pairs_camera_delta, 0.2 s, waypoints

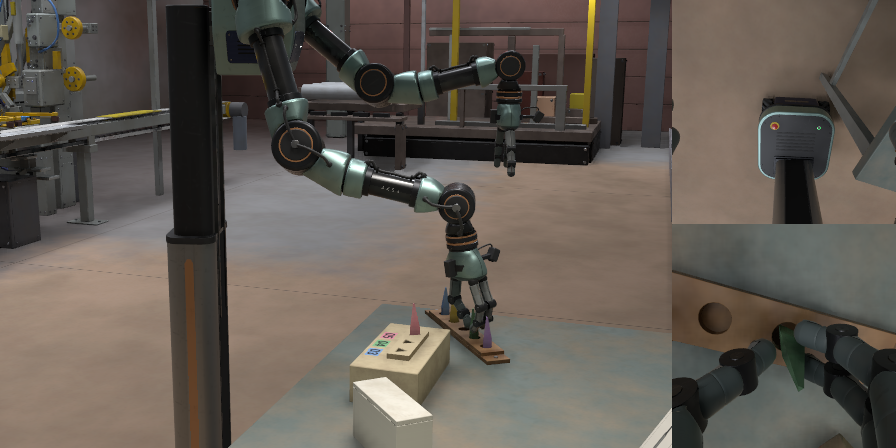R 263 187 1688, 16 97 20, 56 8 -83, 11, tips 0 -14 145, 12 14 147, -12 14 147. L 405 -138 2081, 0 98 21, -4 21 -98, 126, tips 0 75 145, 12 -74 147, -12 -74 147. Base. Camera 1395, 0 -98 -20

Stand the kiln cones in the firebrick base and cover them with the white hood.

R: position x=+0 y=+6 z=+1 rotation rx=-0.1 ry=+0.0 rz=-0.1 grip=-9 thumb thumb_x=+0 thumb_y=+5 thumb_z=+0 index index_x=+0 index_y=-6 index_z=+0 middle middle_x=+0 middle_y=-6 middle_z=+0 | L: position x=+0 y=+0 z=+0 rotation rx=-0.1 ry=+0.0 rz=+0.0 | base forward=+0 left=+0 turn_left=+0.0
